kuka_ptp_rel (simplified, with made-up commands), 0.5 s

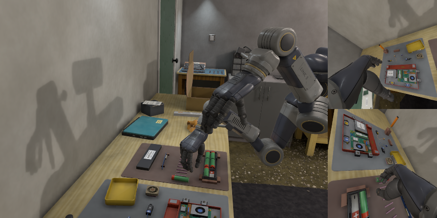R joints 17 28 3 96 21 -94 -31, 522 -276 55, -1 1 -100, 95 32 -1, 22, tips 15 28 125, 24 65 126, 6 65 126, -10 40 66, -21 39 60. L joints -54 86 38 69 -60 -98 0, 569 -34 327, 0 0 -100, -100 0 0, 96, tips 15 12 123, 21 -106 124, 4 -106 125, -13 -107 122, -28 -104 102. Torso joints 586. Base. Camera 939 497 572, -34 -89 -32, -94 35 2

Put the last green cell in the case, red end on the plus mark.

R: PTP_REL {A1 3.86, A2 14.70, A3 -2.62, A4 -27.10, A5 13.67, A6 -3.77, A7 -31.27}
R: GRIP(22.6)
L: PTP_REL {A1 -0.10, A2 -0.03, A3 -0.05, A4 0.30, A5 -0.04, A6 -0.12, A7 -0.13}
